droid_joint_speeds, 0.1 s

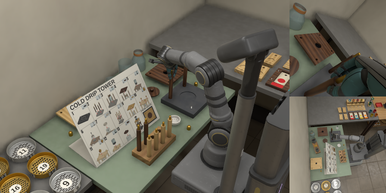R joints -17 13 -37 102 -30 53 77, 455 -211 171, 0 1 -100, 17 -99 -1, 13, tips 13 25 104, 20 52 106, 5 50 105. Torso joints 436. Base. Camera -352 1017 1237, 48 -61 -63, -79 -62 -1

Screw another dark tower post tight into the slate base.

[0.31, 0.99, -0.09, -1.23, 0.82, 1.47, 1.09, 1.00, 0.000, 0.000, 0.000, 0.000, 0.000, 0.000, 0.000, 0.000, 0.000, 0.000, 0.000, 0.000, 0.00]
